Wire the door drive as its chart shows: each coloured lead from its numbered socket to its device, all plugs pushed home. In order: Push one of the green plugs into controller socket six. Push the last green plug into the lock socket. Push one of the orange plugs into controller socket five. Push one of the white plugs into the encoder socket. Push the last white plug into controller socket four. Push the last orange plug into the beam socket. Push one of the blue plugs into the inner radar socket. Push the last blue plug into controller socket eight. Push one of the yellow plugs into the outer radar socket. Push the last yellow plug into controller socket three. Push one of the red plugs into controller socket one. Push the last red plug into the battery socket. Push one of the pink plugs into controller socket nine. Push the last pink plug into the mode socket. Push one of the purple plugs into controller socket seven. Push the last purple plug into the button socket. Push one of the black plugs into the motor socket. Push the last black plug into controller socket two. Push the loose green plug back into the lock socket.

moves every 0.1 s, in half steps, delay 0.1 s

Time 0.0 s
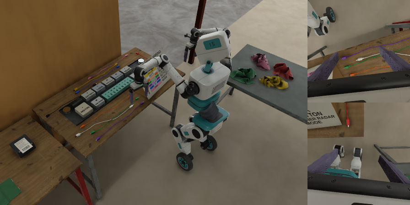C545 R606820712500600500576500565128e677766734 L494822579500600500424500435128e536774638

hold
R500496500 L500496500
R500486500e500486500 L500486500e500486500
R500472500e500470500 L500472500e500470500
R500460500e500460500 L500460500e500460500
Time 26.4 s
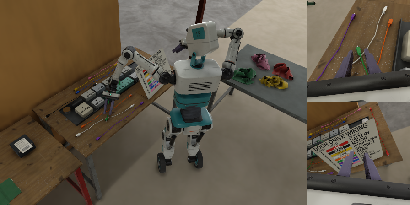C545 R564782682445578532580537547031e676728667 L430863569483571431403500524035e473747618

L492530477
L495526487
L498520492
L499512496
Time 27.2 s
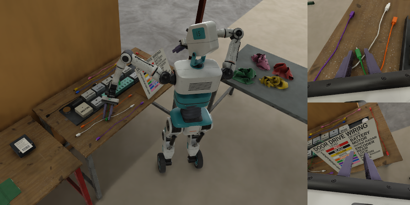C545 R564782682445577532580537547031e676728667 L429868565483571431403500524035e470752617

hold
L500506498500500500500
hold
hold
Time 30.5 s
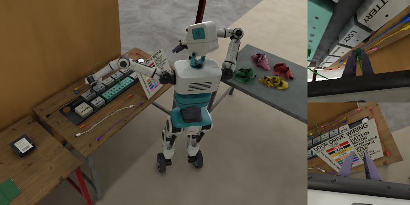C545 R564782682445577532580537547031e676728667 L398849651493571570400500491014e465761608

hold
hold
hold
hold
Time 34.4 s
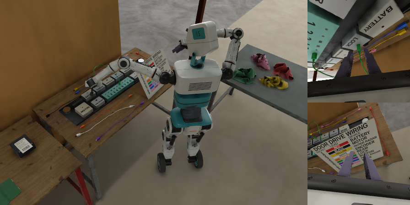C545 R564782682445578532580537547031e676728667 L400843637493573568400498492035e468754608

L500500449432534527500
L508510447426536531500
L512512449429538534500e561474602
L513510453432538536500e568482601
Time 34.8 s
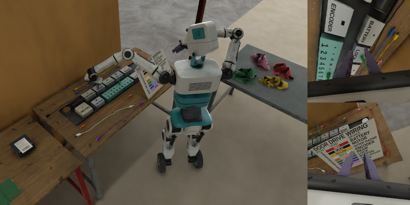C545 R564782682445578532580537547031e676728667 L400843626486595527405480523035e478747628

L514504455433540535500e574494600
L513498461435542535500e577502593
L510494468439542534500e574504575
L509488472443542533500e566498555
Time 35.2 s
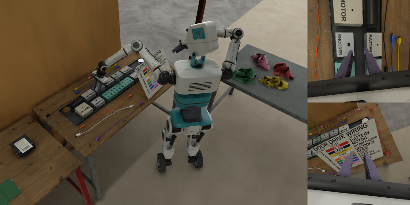C545 R564782682445578532580537547031e676728667 L403843617462592488425477562035e494746647

L508484480449544530500e550484529
L507480484452544528500e527460493
L508476486456544525500e499440453
L506474491459546522500e484440436
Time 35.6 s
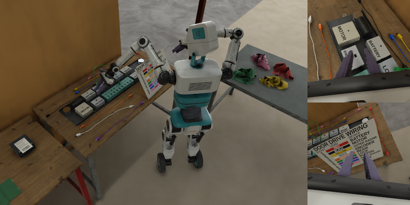C545 R564782682445578532580537547031e676728667 L405840612436572473454493589035e500738646

L508472498459550522500e478456439
L511470502459554520500
L516470507461558520500
L520472508465562517500
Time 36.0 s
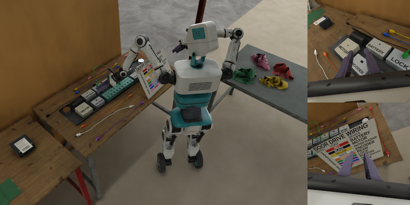C545 R564782682445578532580537547031e676728667 L408833612417553483492518598035e496731635

L524478510468564512500
L531484510469564508500e476494462
L537492513473564505500e476496462
L541498512476564501500
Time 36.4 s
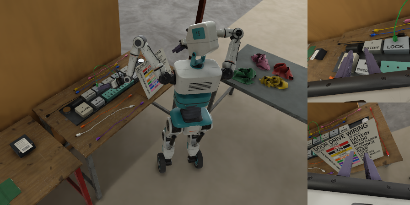C545 R564782682445578532580537547031e676728667 L414829614412546513535542584035e491729627

L545504512479562498500
L551510511480562494500
L555516512484564489500
L562524513487566484500
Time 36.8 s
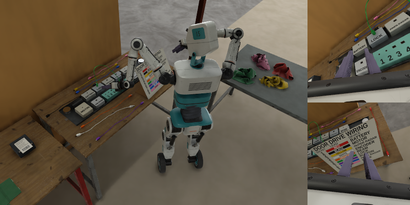C545 R564782682445578532580537547031e676728667 L425830617428552545569551551035e487731623

L570532513490566478500
L576540514493566473500
L585548516497566466500
L591556519502564459500
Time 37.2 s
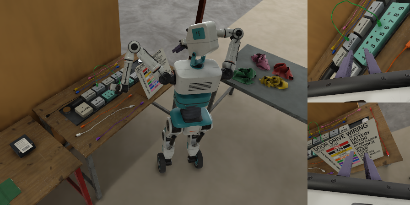C545 R564782682445577532580537547031e676728667 L440837620467565568592539507035e479738619

L594562521505560454500
L591562519507554454500
L580558515509544462500
L566554514507532472500
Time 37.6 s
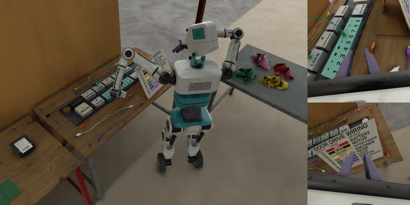C545 R564782682445578532580537547031e676728667 L460851624521564574594508467035e470751613

L542544518503516485500
L521532522501504496500
L509518515
hold
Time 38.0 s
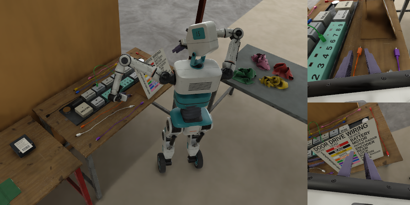C545 R564782682445578532580537547031e676728667 L468859628535558573590500457035e467756611

hold
hold
L507514515500506500500
L514528528500512500500
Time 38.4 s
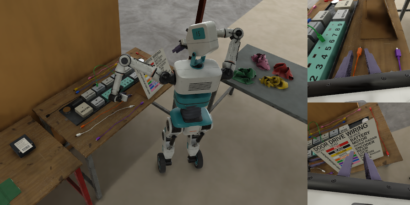C545 R564782682445578532580537547031e676728667 L469861629536559573589500455035e467756611

L514534528500512500500
L510532520500510500500
L509526513
L503520507
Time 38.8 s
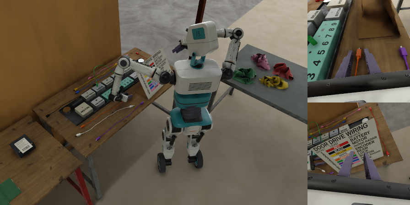C545 R564782682445578532580537547031e676728667 L472868634542558570586500449035e466760610

L501510504498502502500
L500502500
L500502500500500500500
L500502500500500500465
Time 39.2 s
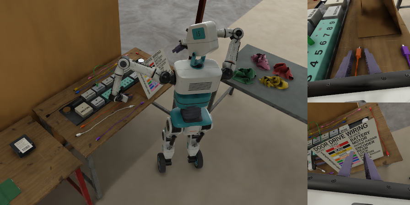C545 R564782682445578532580537547031e676728667 L472869635542559569586500448035e466761610

L500502500500500500500
hold
hold
hold
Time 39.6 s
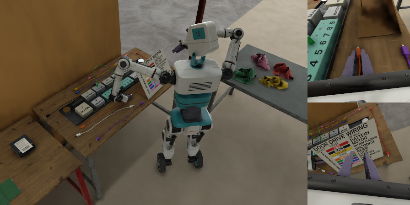C545 R564782682445578532580537547031e676728667 L472869634542559569586500448014e466761610

hold
L500476502e507478505
L504446501502498502500
L517422503515488505500
L531410502527482511500
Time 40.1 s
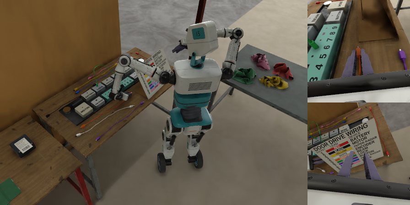C545 R564782682445578532580537547031e676728667 L473859635538557573588504452014e469753612

L535400499526484519500
L534396497519490527500
L532396496511502537500
L529398492505512546500
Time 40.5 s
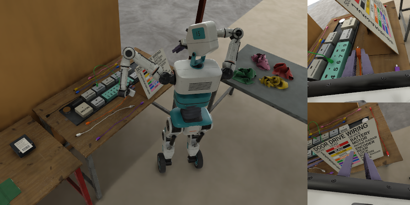C545 R564782682445578532580537547031e676728667 L480837634520552583587529460014e478738616

L523402492502522553500
L515406495499532557500
L507414497497540560500
L500420502500546561500
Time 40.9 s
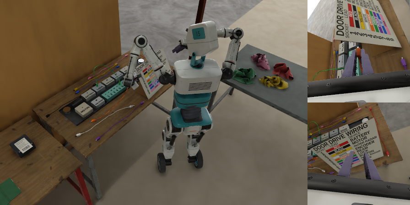C545 R564782682445578532580537547031e676728667 L484816632513561579557560444014e500722626

L491430506502552561500e586456504
L482440512502554561500e572464492
L469452520507554560500e544474485
L459466528511554559500
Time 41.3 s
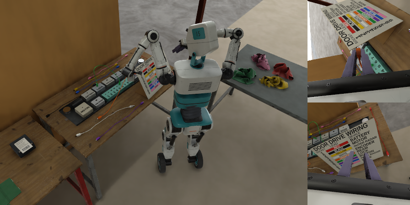C545 R564782682445578532580537547031e676728667 L480802635514565574498575434014e515714625

L446486537511550559500e492504502
L435502543511546559500e476516515
L426524547509540559500
L417542547503534558500
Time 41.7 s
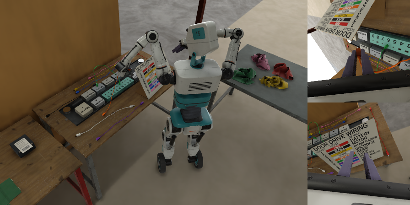C545 R564782682445578532580537547031e676728667 L466803644513566574444566451014e511716626

L417562543493524556500
L418578538482516556500
L426590527474508556500
L438596516472502554500
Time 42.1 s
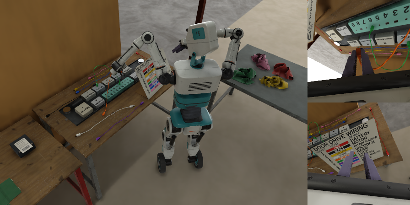C545 R564782682445578532580537547031e676728667 L449819653494575566415531457014e507722634

L456600506472498546500
L471600497476496535500e500544551
L487594494485496519500e480544534
L497586493e463544519
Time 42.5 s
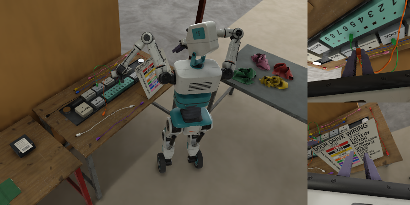C545 R564782682445578532580537547031e676728667 L442840654473581553411501454014e505732645

L499568494498498500500e463538511
L502548498e475530507
L502526500e489516504
Le496504501
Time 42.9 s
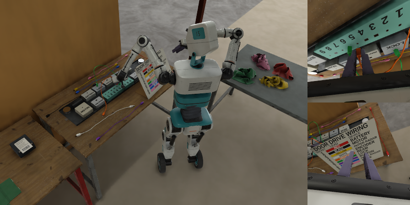C545 R564782682445578532580537547031e676728667 L442851653473581552412500453014e499739646

hold
hold
L502506498
L502512498
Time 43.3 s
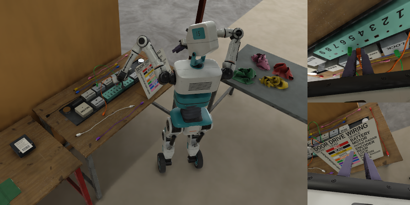C545 R564782682445578532580537547031e676728667 L442851653473581552412500453014e499739646

L502514500
L500514500
L500516500
L500516500
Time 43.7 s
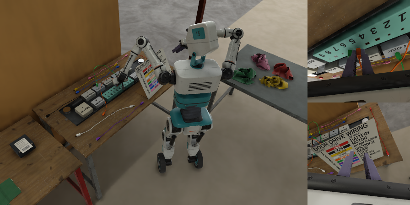C545 R564782682445578532580537547031e676728667 L442854653472580553412500453014e497741647

L502514498498500500500
hold
hold
L500516500
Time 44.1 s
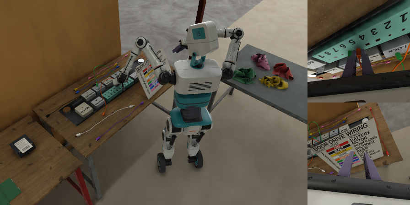C545 R564782682445577532580537547031e676728667 L442855653472580553412500453014e497742647

L500524500
L500526500
hold
L502512498
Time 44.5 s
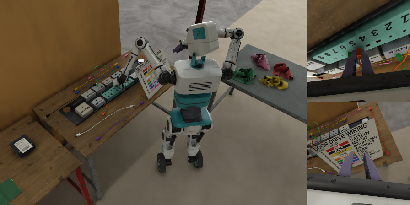C545 R564782682445577532580537547031e676728667 L442856653471580553412500453014e496743647

L502506498
L502504498
hold
hold
